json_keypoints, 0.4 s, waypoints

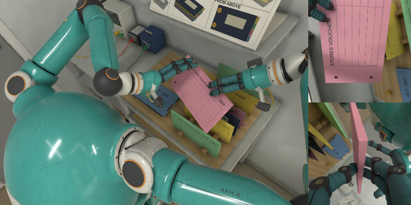R 324 -311 323, -16 80 -58, -69 33 64, 1, tips 0 -10 144, 12 8 146, -12 9 146. L 315 -196 298, 66 -46 -59, -44 39 -81, 126, tips 0 92 134, 12 -91 135, -12 -91 136. Base. Camera -37 -397 786, 44 40 -81, 49 -86 -16
{"right": {"points": [342.4, -407.0, 393.1, 331.1, -314.8, 316.3, 316.4, -307.7, 329.9], "thumb": [0.0, -10.1, 144.2], "index": [11.5, 8.1, 146.4], "middle": [-11.5, 8.5, 146.4]}, "left": {"points": [235.8, -140.1, 369.2, 282.7, -167.0, 239.6, 347.6, -224.3, 357.4], "thumb": [0.0, 92.0, 134.0], "index": [11.5, -91.3, 135.1], "middle": [-11.5, -90.9, 135.7]}, "base": [0.0, 0.0, 0.000]}

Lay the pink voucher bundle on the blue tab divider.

{"right": {"points": [339.0, -398.4, 390.6, 325.4, -302.1, 319.6, 312.7, -295.7, 333.6], "thumb": [0.0, 17.8, 127.4], "index": [11.5, -15.8, 133.6], "middle": [-11.5, -15.4, 132.5]}, "left": {"points": [231.9, -178.7, 352.3, 278.7, -206.2, 222.8, 343.5, -263.3, 340.7], "thumb": [0.0, 91.3, 134.3], "index": [11.5, -91.3, 135.0], "middle": [-11.5, -91.3, 135.6]}}
